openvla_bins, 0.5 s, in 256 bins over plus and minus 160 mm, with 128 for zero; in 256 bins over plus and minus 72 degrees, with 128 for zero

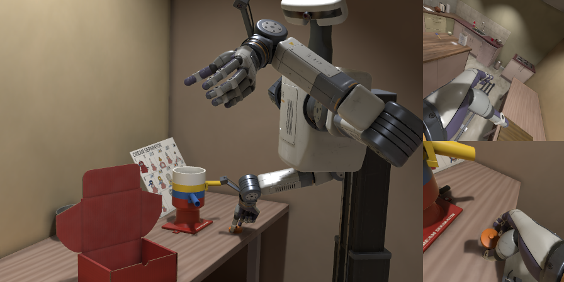R 92 312 2232, -34 89 29, 39 -15 91, 44, tips 15 7 125, 15 88 126, 6 43 75, -10 40 66, -22 39 59. L -22 -104 1115, -85 48 -20, -33 -19 92, 96, tips 15 12 123, 21 -106 124, 4 -106 125, -13 -107 122, -28 -104 102. Base. Camera 723, 3 -98 -18

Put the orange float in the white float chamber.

127 130 128 128 128 128 96 128 129 128 128 124 128 128 128 128 128 128 128 128 128 128 128 128 128 128 128 128 255 128 128 128 128 128 128 128 128 128 128 128 128 128 128 128 128 128 128
